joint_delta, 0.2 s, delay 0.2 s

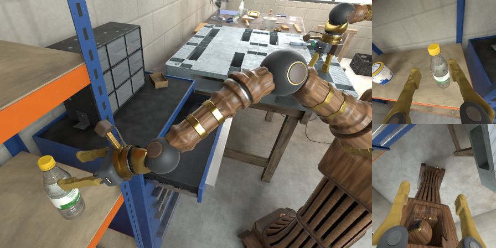R joints 129 10 83 94 128 88 -99, 364 24 1180, 0 0 -100, 0 -100 0, 100. L joints 145 45 -74 72 -52 33 -115, 274 925 1150, 49 80 -34, 85 -52 0, 62. Torso joints 415. Camera -99 850 1533, 69 -36 -63, -45 -89 3

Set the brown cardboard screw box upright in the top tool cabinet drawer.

R500501500500500501500500 L499517504471484506508500
